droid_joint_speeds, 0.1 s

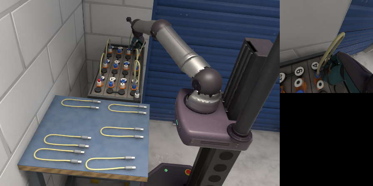R joints 58 78 -19 33 -2 44 85, 383 -713 54, 40 -13 -91, -65 -73 -18, 10, tips 15 29 124, 15 65 125, 6 44 74, -10 39 63, -21 40 59. Torso joints 717. Base. Camera 332 763 792, -2 -79 -61, -100 -5 9

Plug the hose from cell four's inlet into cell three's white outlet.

[0.31, -0.06, 0.41, 0.00, 0.18, -0.11, -0.82, 0.88, 0.000, 0.000, 0.000, 0.000, 0.000, 0.000, 0.000, 0.000, 0.000, 0.000, 0.000, 0.000, 0.000, 0.000, 0.000, 0.001, 0.001, 0.002, 0.01]
